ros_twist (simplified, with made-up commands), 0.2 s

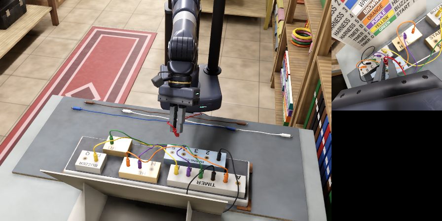R 692 -62 309, 50 -7 -86, -48 -85 -21, 11. Base. Camera 1468 -109 1022, -77 2 -64, 2 100 1

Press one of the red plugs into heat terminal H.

twist: {linear: {x: 0.109, y: -0.211, z: 0.014}, angular: {x: -0.73, y: -0.45, z: 0.62}}
gripper: {position: 0.000}
cmd_vel: {linear: {x: 0.000, y: 0.000}, angular: {z: 0.00}}
